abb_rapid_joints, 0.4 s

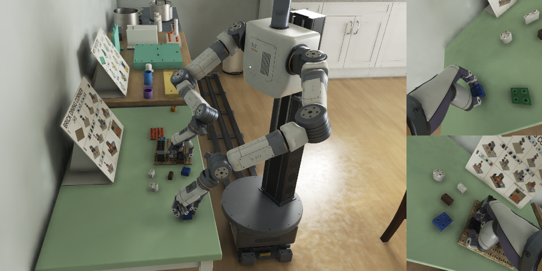R joints 55 10 -82 92 20 -100 107, 530 14 24, 3 6 -100, 86 -51 0, 16, tips 17 26 106, 17 68 107, 6 45 62, -10 43 56, -22 42 51. L joints 77 47 -103 72 84 -29 6, 669 295 22, 0 0 -100, -92 39 0, 26, tips 15 -26 124, 24 -66 125, 7 -67 125, -10 -43 56, -22 -42 50. Torso joints 650. Base. Camera 1144 1086 918, -47 -70 -53, -84 55 3
T_ROB_R: MoveAbsJ [55.3,10.5,-82.5,92.1,19.8,-100.1,107.1], vmax, fine, tool0;
T_ROB_R: g_MoveTo 15.9;
T_ROB_R: Set_thumb [16.8,25.9,106.0];
T_ROB_R: Set_index [17.4,68.4,106.8];
T_ROB_R: Set_middle [6.3,45.4,62.5];
T_ROB_R: Set_ring [-9.9,42.8,55.9];
T_ROB_R: Set_little [-21.9,41.9,51.1];
T_ROB_L: MoveAbsJ [76.8,46.9,-103.3,71.8,84.0,-28.6,6.2], vmax, fine, tool0;
T_ROB_L: g_MoveTo 26.0;
T_ROB_L: Set_thumb [15.0,-25.6,124.3];
T_ROB_L: Set_index [23.5,-66.4,125.4];
T_ROB_L: Set_middle [6.6,-66.8,125.4];
T_ROB_L: Set_ring [-10.4,-43.2,55.5];
T_ROB_L: Set_little [-21.9,-41.9,50.5];
Set_torso [650.5];
Set_base [0.0,0.0,0.0];

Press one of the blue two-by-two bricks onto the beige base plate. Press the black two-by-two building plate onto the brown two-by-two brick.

T_ROB_R: MoveAbsJ [54.9,10.2,-83.7,90.3,19.7,-98.2,107.7], vmax, fine, tool0;
T_ROB_R: g_MoveTo 0.1;
T_ROB_R: Set_thumb [17.7,38.1,101.2];
T_ROB_R: Set_index [19.2,57.1,102.3];
T_ROB_R: Set_middle [6.3,45.4,62.4];
T_ROB_R: Set_ring [-10.0,43.0,55.6];
T_ROB_R: Set_little [-21.4,41.5,51.1];
T_ROB_L: MoveAbsJ [76.7,46.6,-103.2,71.2,84.5,-28.7,5.6], vmax, fine, tool0;
T_ROB_L: g_MoveTo 11.0;
T_ROB_L: Set_thumb [17.1,-49.6,116.4];
T_ROB_L: Set_index [22.6,-55.2,121.5];
T_ROB_L: Set_middle [5.5,-55.5,120.4];
T_ROB_L: Set_ring [-10.1,-42.6,55.6];
T_ROB_L: Set_little [-21.5,-41.8,50.4];
